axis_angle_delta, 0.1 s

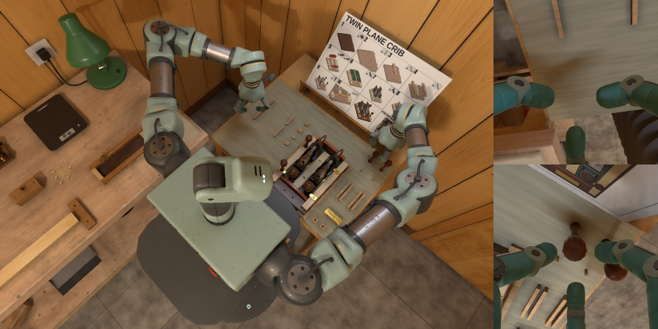R 647 -165 103, 0 1 -100, -1 -100 -1, 40, tips 0 -28 147, 24 14 146, -24 14 146. L 427 287 151, 0 0 -100, 34 -94 0, 40, tips 0 28 133, 24 -14 132, -24 -14 133. Base. Camera -53 -159 1153, 28 27 -92, 70 -72 0

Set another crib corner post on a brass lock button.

right position: 0.0 0.1 -0.4; rotation: -0.57 -0.42 -0.71 0.1; gripper: 4.0; index: 0.0 0.0 0.0; middle: 0.0 0.0 0.0
left position: 0.0 0.0 0.0; gripper: 4.0; thumb: 0.0 0.0 0.0; index: 0.0 0.0 0.0; middle: 0.1 0.1 0.0
